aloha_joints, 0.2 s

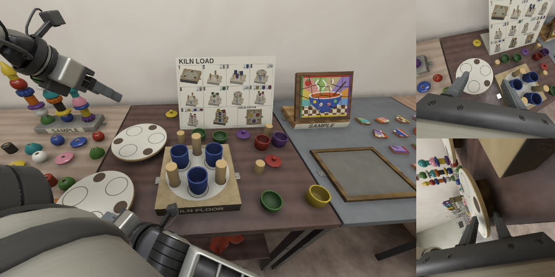R joints 30 -12 -96 92 -162 36 105, 125 331 40, -7 90 -42, 3 -42 -91, 34. L joints 130 122 -92 131 -93 89 11, 302 468 276, 64 3 -77, 5 -100 0, 71. Torso joints 374. Base. Head 32 43. Camera 111 44 473, 63 39 -68, 53 -85 0
[2.270, 2.124, -1.605, 2.280, -1.625, 1.552, 0.193, 0.65, 0.525, -0.215, -1.676, 1.611, -2.820, 0.622, 1.825, 0.31, 0.374, 0.000, 0.000, 0.000, 0.555, 0.742]

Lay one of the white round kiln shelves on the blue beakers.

[2.270, 2.125, -1.606, 2.279, -1.625, 1.551, 0.191, 0.65, 0.526, -0.216, -1.676, 1.610, -2.820, 0.621, 1.825, 0.00, 0.374, 0.000, 0.000, 0.000, 0.556, 0.739]
